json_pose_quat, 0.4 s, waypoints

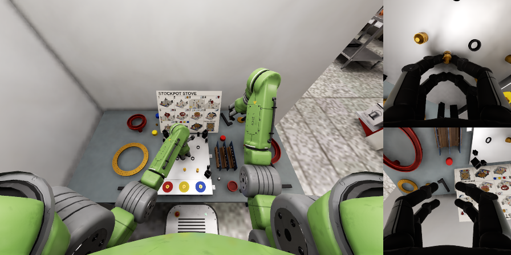R 528 -230 321, 28 -2 -96, 7 100 0, 30, tips 18 -23 146, 18 23 147, -18 23 147, -18 -23 147. L 436 56 57, 0 0 -100, -80 -60 0, 10, tips 18 13 146, 18 -13 146, -18 -7 144, -18 4 144. Base. Head 0 55. Camera 105 0 825, 57 0 -82, 0 -100 0
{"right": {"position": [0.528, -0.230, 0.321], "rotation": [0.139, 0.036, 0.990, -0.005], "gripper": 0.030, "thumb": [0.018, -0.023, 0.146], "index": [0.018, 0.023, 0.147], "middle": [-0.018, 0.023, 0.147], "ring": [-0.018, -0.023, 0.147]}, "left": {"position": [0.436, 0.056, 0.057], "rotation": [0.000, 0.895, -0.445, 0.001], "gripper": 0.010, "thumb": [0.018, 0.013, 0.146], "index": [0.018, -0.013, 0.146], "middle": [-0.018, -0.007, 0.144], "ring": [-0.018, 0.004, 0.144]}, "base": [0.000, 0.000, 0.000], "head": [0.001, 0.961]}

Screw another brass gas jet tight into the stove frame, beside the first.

{"right": {"position": [0.528, -0.231, 0.321], "thumb": [0.018, -0.023, 0.147]}, "left": {"position": [0.452, 0.058, 0.057], "rotation": [0.001, 0.593, -0.805, -0.002], "gripper": 0.000, "thumb": [0.018, -0.001, 0.140], "index": [0.018, 0.010, 0.135], "middle": [-0.018, 0.008, 0.137], "ring": [-0.018, -0.009, 0.137]}}
